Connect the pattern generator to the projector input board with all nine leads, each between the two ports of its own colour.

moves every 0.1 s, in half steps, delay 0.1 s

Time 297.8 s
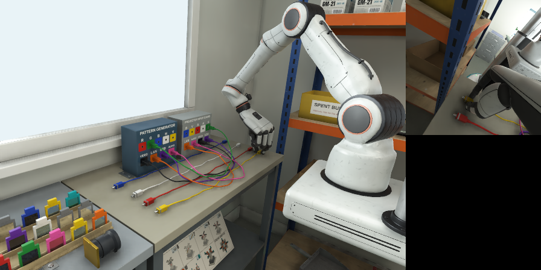C517 R570601529509599511577500437001t522549678i523582679m509562606r486557594l470556584e574472469

Rt502524491i504477491m500499495l501500496
Rt502526490i504477491m500500495r500500496l501501496
Ri504477491m500500495r500500496l501501496
Rm500500495r500500496
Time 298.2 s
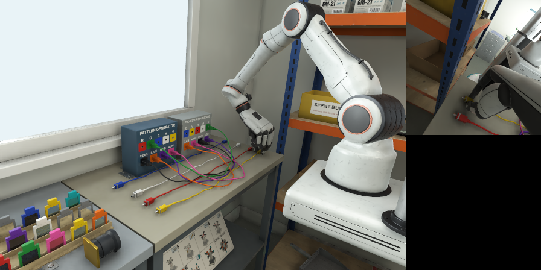C517 R570601529509599511577500437000t522551676i523580678m509562600r486557590l470556580e574472469

Rm500500496r500501496l500501497
Rm500500496r500501496l500501497
Rm500500496r499501496l500501497
R503494497
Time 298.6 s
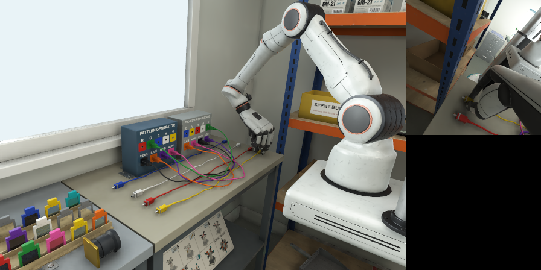C517 R570601529509599511577500437000t521551676i523580678m509562596r486558585l470558577e574472469

R503480497m500500496r499501497l500501497
R500464497500498500500t503522493i504480492m500501496r500501497
R493452493500494500500t502514496i502487496l500501498
R485452487501486499500t502511497i502490497m500502498r500502498
